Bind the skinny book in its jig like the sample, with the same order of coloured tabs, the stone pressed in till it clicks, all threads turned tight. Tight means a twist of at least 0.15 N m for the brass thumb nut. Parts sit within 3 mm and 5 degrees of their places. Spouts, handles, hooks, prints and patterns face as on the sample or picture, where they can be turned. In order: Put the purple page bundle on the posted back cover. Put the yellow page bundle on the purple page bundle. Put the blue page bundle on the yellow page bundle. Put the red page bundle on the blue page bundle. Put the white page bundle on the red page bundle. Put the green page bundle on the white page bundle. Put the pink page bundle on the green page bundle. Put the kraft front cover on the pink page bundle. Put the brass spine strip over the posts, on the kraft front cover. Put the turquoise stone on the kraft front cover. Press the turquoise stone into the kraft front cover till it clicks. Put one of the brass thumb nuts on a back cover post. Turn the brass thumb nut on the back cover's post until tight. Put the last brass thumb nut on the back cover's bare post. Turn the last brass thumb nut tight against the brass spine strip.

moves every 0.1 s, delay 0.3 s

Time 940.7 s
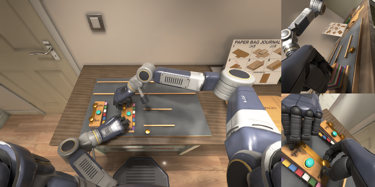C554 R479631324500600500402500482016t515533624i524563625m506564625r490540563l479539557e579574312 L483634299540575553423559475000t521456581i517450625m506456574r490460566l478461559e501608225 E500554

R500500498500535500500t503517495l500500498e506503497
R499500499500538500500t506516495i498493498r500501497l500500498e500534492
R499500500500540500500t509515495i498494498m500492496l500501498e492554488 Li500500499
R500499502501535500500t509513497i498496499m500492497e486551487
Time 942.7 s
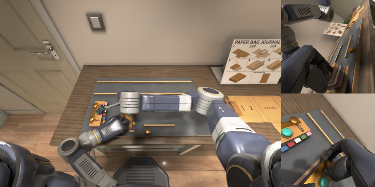C554 R479630323500600500467500594014t510533623i525560625m506564626r490543556l478541551e565594309 L483633299540575553423559475000t521456581i517449625m506456574r490460566l478461559e501608225 E500554

Rt501503500i500499500m500499500
Rt500499500i500501500m500501500
Rt500498500i500502500m500503500
Rt500497500i500503500m500504500
Rt501493500i500506500m500506500r500499501l500499501
Rt503492500i500509500m501505500r500499502l501498503
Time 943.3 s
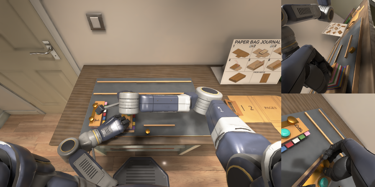C554 R479631324500600501469499595017t510531624i525562625m505564625r490543556l478541551e564594309 L483633299540575553423559475000t521456581i517449625m506456574r490460566l478461559e501608225 E500554

Rt504494500i499506500m501504500r500498506l501498505
Rt504497500r500499504
Rr500497504
Rr500498503l500500502
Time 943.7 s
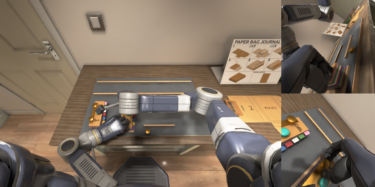C554 R479631324500600501469499595031t511524624i525570625m505570625r490542558l478540553e564594308 L483633299540575553423559475000t521456581i517449625m506456574r490460566l478461559e501608225 E500554

Rr500499503
R500499500l500500502
R500498500
R500498499r500501501l501500502
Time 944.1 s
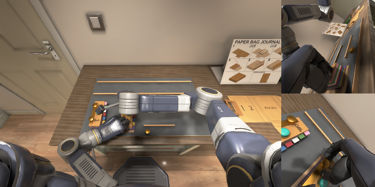C554 R479631324500600501469499595034t515522624i524571625m506571625r490539564l478539557e564594308 L483633299540575553423559475000t521456581i517449625m506456574r490460566l478461559e501608225 E500554

Rr500501501
Rr500501501
hold
hold
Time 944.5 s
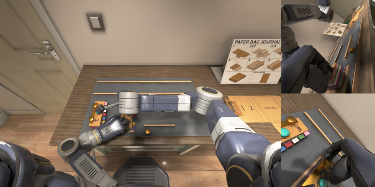C554 R479630324500600501469499595034t515522624i524571625m506571625r490540565l479539559e564594309 L483633299540575553423559475000t521456581i517449625m506456574r490460566l478461559e501608225 E500554

R499500500499481500500t500504500i500495500m500495500
R499500499499463500500e534491497
R501500499500456500500t500504500
R501500499500455500500t501505499i499498499m500498499
R500500500500456500500t500501500i499500500m501500500e524481500
R500500500500459501500t501505499i500497499m500497499l500500499
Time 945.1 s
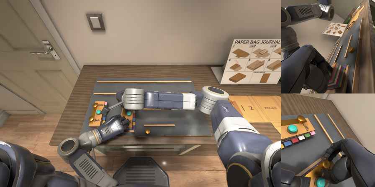C554 R479630324501600500445501584028t515525624i524568625m506568625r490540566l479539560e571592308 L483633299540575553423559475000t521456581i517449625m506456574r490460566l478461559e501608225 E500554

R500499500500474502500t501511497i500493499m500493498r500500497l500500497
R500499500500490501500t500499501i500501501m500501501r500500501l500500501
Rt499496501i500503501m500503501r500500501l500500501
Rt499495502i500504501
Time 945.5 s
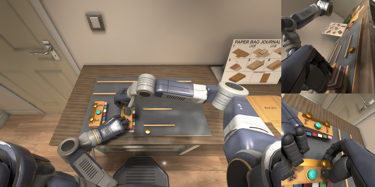C554 R479631323501600500404501529020t515530623i523565625m506565625r490540566l479539559e581585308 L483633299540575553423559475000t521456581i517450625m506456574r490460566l478461559e501608225 E500554

Rt500498501i500501500
hold
R499500500
Rt500501499
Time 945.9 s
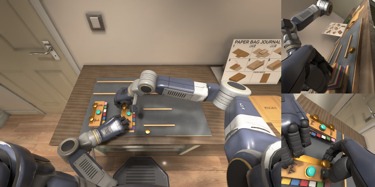C554 R479631324500600500403500525026t515526625i524567626m506567625r490540566l479539559e581585308 L483633299540575553423559475000t521456581i517450625m506456574r490460566l478461559e501608225 E500554

hold
R499499499
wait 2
R500500499t500504500i500495500m500495500
hold
Ri500494500m500495500 Li500500499
R499500499500503501500t500500499i500499500m500499500
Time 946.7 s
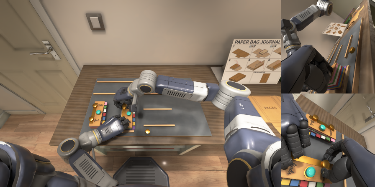C554 R479631324500600500403500525024t515527624i523566625m506567625r490540566l479539559e581585308 L483633299540575553423559475000t521456581i517450625m506456574r490460566l478461559e501608225 E500554

R499500499500519500500t501512496i499494497m500494497r500500499l500500499e494527490 Li500499500
R500501499500537500500t503525491i498488495m500489494r500500497l501500497e485541485
R500500499500547500500t504533487i498485494m499485493
R500499500500547500500m499484493r500500497l501501497
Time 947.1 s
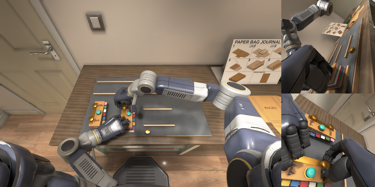C554 R479631324500600500405500530019t515529624i524562626m506563626r490540566l479539559e581585308 L483633299540575553423559475000t521456581i517450625m506456574r490460566l478461559e501608225 E500554

R500499501501531500500t505527489i498489496r500500497l501500498
R500499502501513500500m499482492l500500498 Li500500499
Rt509529487i497490496m499481491r500500497l500500498
Rt510529487l500500498
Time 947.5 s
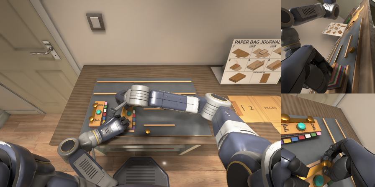C554 R479631323500600500441500581013t511533623i525558624m506564626r490540562l479540556e572599304 L483633299540575553423559475000t521456581i517449625m506456574r490460566l478461559e501608225 E500554

Rt509524491i497492497m500485493 Li500501499
R501499502t503509498i499497499m500494498r500500501l501500500
Rt500499500i500501500m500501500l500500501
Rt500498500i500501500m500502500
Rt500498500i500502500m500504500l500500501 Li500501499
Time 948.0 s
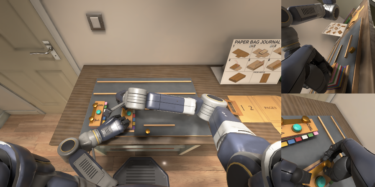C554 R478631323500600500445500584013t511533623i524558624m505563625r490540559l479540553e569600304 L483633299540575553423559475000t521456581i517449625m506456574r490460566l478461559e501608225 E500554

Rt500497500i500503500m500504500
Rt502495500i500506500r500500502l500500502
Rt503496500i499507500m501501500l500499503
Rt503498501i499505501r500500502l500499504
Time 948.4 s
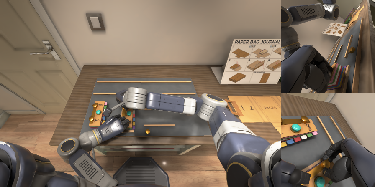C554 R479631324500600500446500584020t511529624i525562625m505566626r490540561l479540554e569600304 L483633299540575553423559475000t521456581i517449625m506456574r490460566l478461559e501608225 E500554

Rt502499501r500500502
Rt502500500r500500502
Rt501500500r500500502
hold
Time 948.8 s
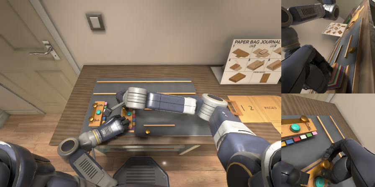C554 R479631324500600500446500584028t513525624i524569625m506568626r490540563l478539558e569599304 L483633299540575553423559475000t521456581i517449625m506456574r490460566l478461559e501608225 E500554

Rr500500502
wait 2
Rt500497500i500503500m500503500 L500495500
L499486500
L493473504498501502500e484516500
R500498498 L485465508497503504500i500499500e462534502
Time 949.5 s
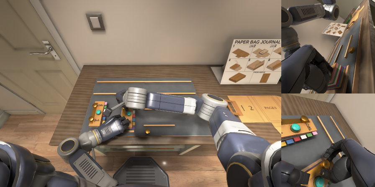C554 R479631324500600500446500584029t515525624i524569626m506568626r490540566l478539559e569599304 L483633299540575553423559475000t521456581i517449625m506456574r490460566l478461559e501608225 E500554

R501494497500498500500 L478471513496504507500e449544519
R501489497500497500500 L474480517495504508500i500499500e442543534
R503487497500496500500 L471486519494504508500i500499500e429539536
R508490492500491500500 L473490516494504508500
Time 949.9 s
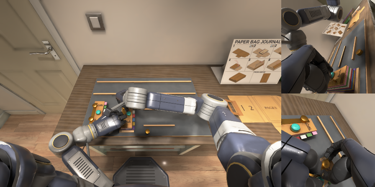C554 R478630323500600500446500584034t514522624i524572626m506571626r490540566l478539559e569599304 L480623301539578550421556475000t521456580i517453624m506456574r490460566l478461559e492615225 E500554

R513494486500485500500 L476492513494503507500i500499500
R516496482500481500500e528496492 L479492512494503506500
R518496482500480500500 L479492512495503506500i500499500e410491511
R521497481500476500500 L475491516494504507500e414480519
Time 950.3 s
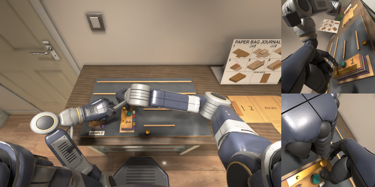C554 R481626321500600500439500579034t514522624i524572626m506571626r490540566l478539559e573598304 L468617308531586540413543476000t521456580i518454624m506456574r490460566l478461559e462632238 E500554

R525499477500471500500 L470489519493505509500
R528500474500468500500 L467487522492506509500i500499500
R532500469499463500500 L462485525491506510500
R536501466499459500500 L458483528489507512500
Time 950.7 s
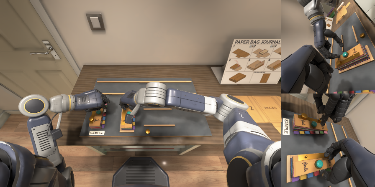C554 R488625314500600500417500556034t514522624i524572626m506571626r490540566l478539559e586596300 L458614314524592530408531477000t521456580i518455624m506456574r490460566l478461559e422629244 E500554

R533510469500461500500 L459483528489508511500i499497501e454442537
R527521474500468500500 L462485525490507510500e459437526
R516525483499481499500 L470489518492505508500i499498501e471447517
R507523492499492499500 L480492512495503505500e484462512
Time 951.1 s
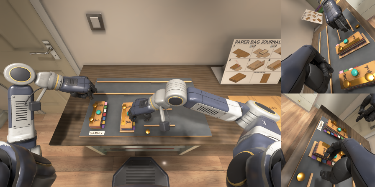C554 R504625300500600501400500498034t514522624i524572626m506571626r490540566l478539559e604592286 L439607326510599512402511485000t521456580i518455624m506456574r490460566l478461559e393604265 E500554

R502514498 L490496506498502502500i500499500e493481506
R501505499 L497498501i500499500e498493502
hold
hold
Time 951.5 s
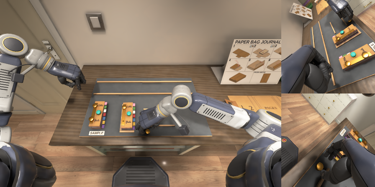C554 R509634294500600500403500474034t514522624i524572626m506571626r490540566l478539559e607594281 L428603333501600501400501491000t521456581i517453624m506456574r490460566l478461559e385589270 E500554

hold
hold
R501504500
R501508499501500500500
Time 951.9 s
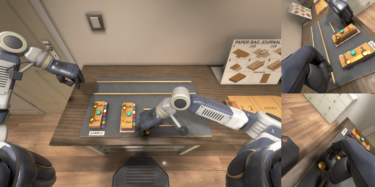C554 R509636294500600500403500474034t514522624i524572626m506571626r490540566l478539559e606595281 L427603334501600500400501492000t521456581i517452624m506456574r490460566l478461559e384587270 E500554

R501510499
R501510499
R501509499
R500507499
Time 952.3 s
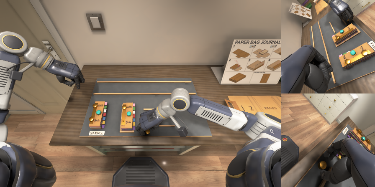C554 R510638294500600500403500474034t514522624i524572626m506571626r490540566l478539559e607595280 L427603334501600500400501492000t521456581i517452624m506456574r490460566l478461559e384587270 E500554

R500504499
hold
hold
hold
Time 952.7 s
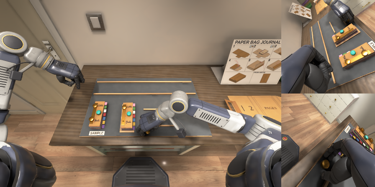C554 R509642294500600500403500474034t514522624i524572626m506571626r490540566l478539559e606597279 L427603334501600500400501492000t521456581i517452624m506456574r490460566l478461559e384587270 E500554

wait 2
R501499499
hold
R501500499
R501500499
hold
Rt501506500i500494500m500494500
hold
Rt500506500i500494500m500494500
Rt500505500i500493500m500494500
Rt500504500i500494500m500494500
